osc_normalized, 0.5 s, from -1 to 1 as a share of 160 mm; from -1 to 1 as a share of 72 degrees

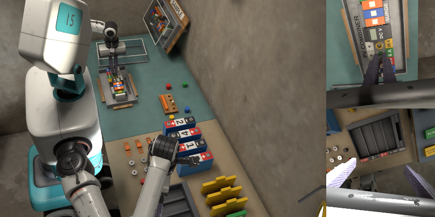R 289 -330 267, 0 0 -100, -42 -91 0, 128. L 292 497 84, 0 0 -100, -100 0 0, 9. Base. Camera 114 -748 1187, 24 62 -75, 95 -30 6

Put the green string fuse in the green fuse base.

[0.000, 0.000, 0.000, 0.000, 0.000, 0.000, -1.00, -0.001, -0.001, -0.071, 0.000, 0.000, 0.000, 0.62, 0.000, 0.000, 0.000]
